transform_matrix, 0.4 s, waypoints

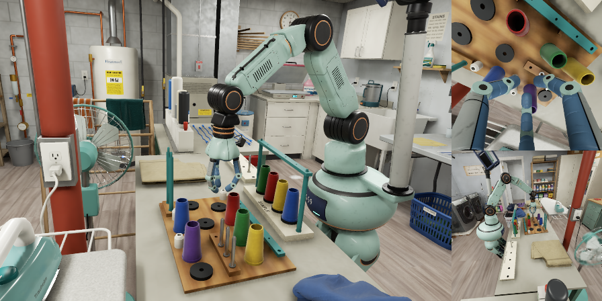R 477 155 175, 0 -1 -100, -12 99 -1, 25, tips 0 -20 147, 18 10 146, -18 10 146. Base. Camera 683 919 525, -26 -92 -29, -97 25 5
matrix: -0.993 -0.116 -0.001 0.477 -0.116 0.993 -0.006 0.155 0.002 -0.006 -1.000 0.175; gripper: 0.025; thumb: 0.000 -0.020 0.147; index: 0.018 0.010 0.146; middle: -0.018 0.010 0.146
base: 0.000 0.000 0.000

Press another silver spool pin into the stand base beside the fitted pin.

matrix: -0.980 -0.197 -0.003 0.486 -0.197 0.980 -0.003 0.222 0.003 -0.002 -1.000 0.149; middle: -0.018 0.011 0.146
